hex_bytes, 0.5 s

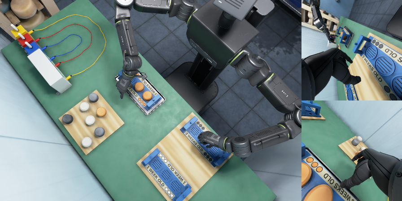R -123 1027 335, 4 100 -5, -63 -1 -78, 47, tips 12 -2 105, 13 80 106, 6 37 61, -9 34 52, -19 34 48. L 275 1001 66, -30 91 -28, 67 0 -74, 30, tips 13 -10 104, 13 -68 105, 6 -36 62, -9 -34 56, -18 -33 50. Base. Camera 1123, 1 96 27, 100 -1 0

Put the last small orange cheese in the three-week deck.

624D1E89E7EF60053668F8008008008008008008008008008017FF81E80C7F880B800800800800800800A03800800800800800800800800800800800800800800800800800800
